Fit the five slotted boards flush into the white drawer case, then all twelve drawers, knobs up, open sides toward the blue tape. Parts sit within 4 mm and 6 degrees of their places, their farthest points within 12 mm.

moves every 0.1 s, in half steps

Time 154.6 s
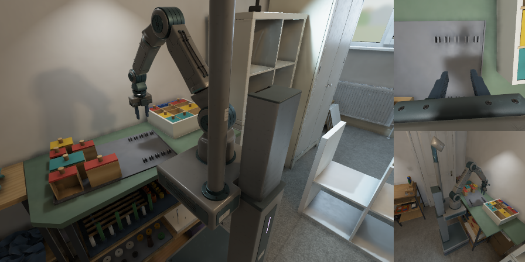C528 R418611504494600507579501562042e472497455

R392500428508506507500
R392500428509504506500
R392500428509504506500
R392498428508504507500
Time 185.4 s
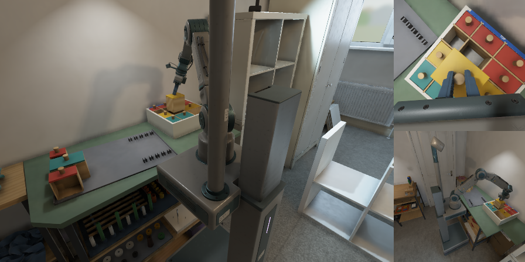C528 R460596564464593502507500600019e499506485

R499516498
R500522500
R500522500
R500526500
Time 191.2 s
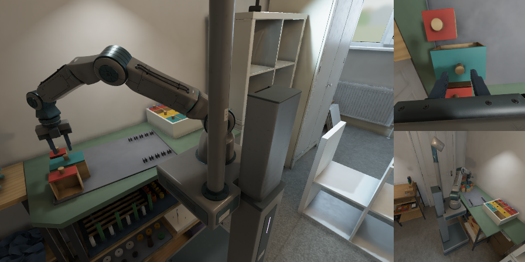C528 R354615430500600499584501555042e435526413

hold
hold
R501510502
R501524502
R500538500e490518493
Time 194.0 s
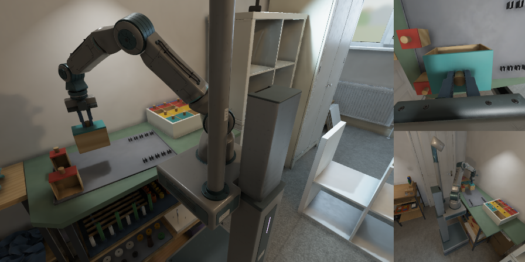C528 R379595453499600499583501556019e453503421

R597488588499498498500e551462532
R596494591499496498500e548468534
R596496591
R598496589502498499500
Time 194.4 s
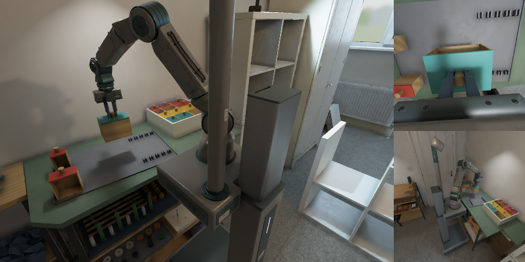C528 R399594472499600498582501558019e464496429

R597494588502498499500
R597492588500496500500
R597492588
R597492588500498500500
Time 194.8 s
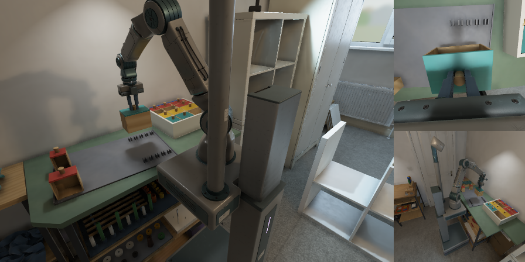C528 R420592492499600499580501559019e473491436

R597492588502498499500
R596492591502496499500e519496533
R598492589e515500534
R597492588500498500500
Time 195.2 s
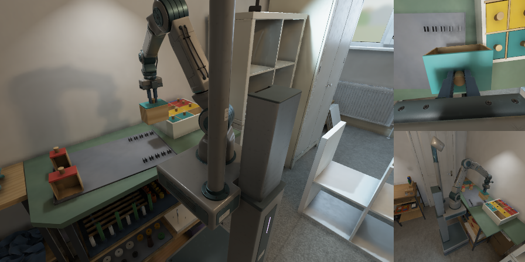C528 R440591511499600499579501561019e478490444

R597492588500496500500
R595492589
R597492588502498499500
R597494588502496499500
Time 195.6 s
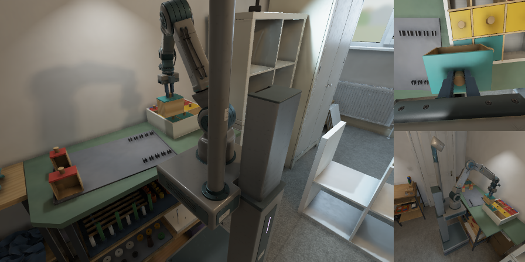C528 R460589530499600499578501563019e481492455

R597494588
R597496588500498500500e512528563
R594498587e513532568
R593506586502498499500e518536571
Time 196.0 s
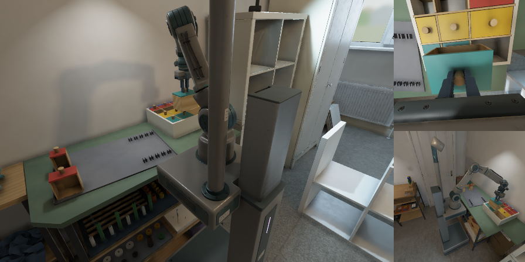C528 R481589550499600499576502564019e484498469

R589514581e523540572
R574528567
R554536550
R531534529
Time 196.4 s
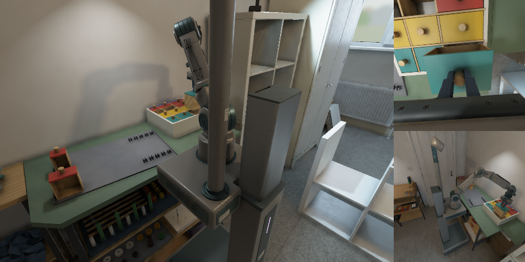C528 R497594565499600500576501565019e489507482

R514526512
R502514503
hold
hold
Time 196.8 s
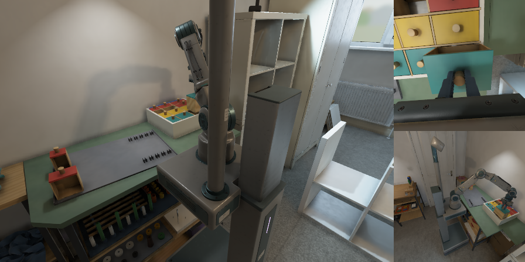C528 R499598566499600500576501565019e489509485

hold
R502508499
R500516500
R500522500
R499522498
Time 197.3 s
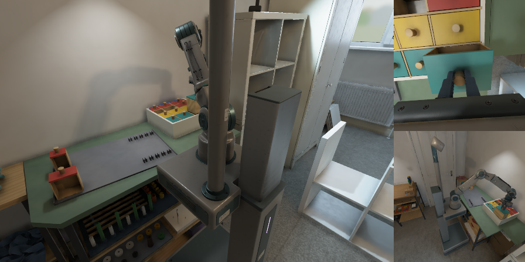C528 R498601567499600500576501565019e489510486

R500526497
R500530500
R500536500
R500542500
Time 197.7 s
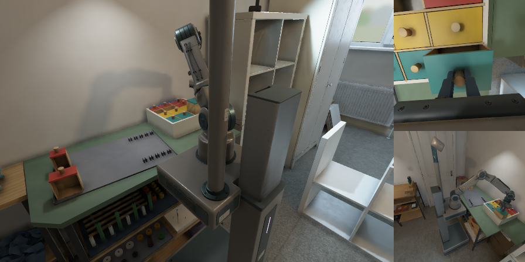C528 R498608566499600500576501565019e489512488

R500548500
R500554500
R500554500
R499550498e490524517
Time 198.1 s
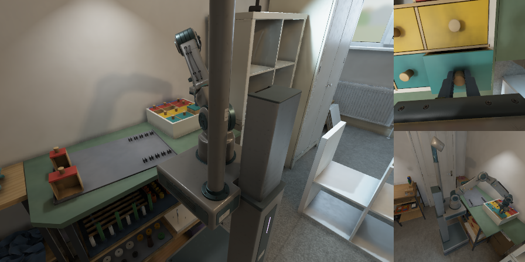C528 R498619566499600500576501565019e488516492

R502538499
R500528500
R500516500
R500510500
